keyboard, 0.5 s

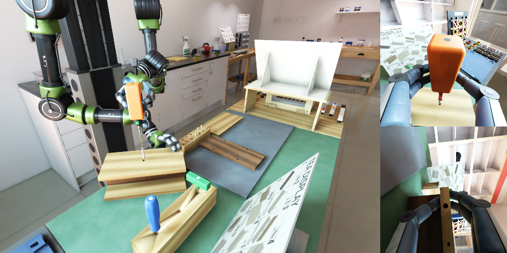R -60 439 635, 68 0 -73, 0 -100 0, 8, tips 0 -9 144, 12 16 146, -12 16 146. L -170 219 574, 14 39 -91, -99 1 -14, 35, tips 0 25 144, 12 -27 146, -12 -27 146. Base. Camera 534, -1 46 89, 100 1 0

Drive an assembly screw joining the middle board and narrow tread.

R> x8 L> f12 x15
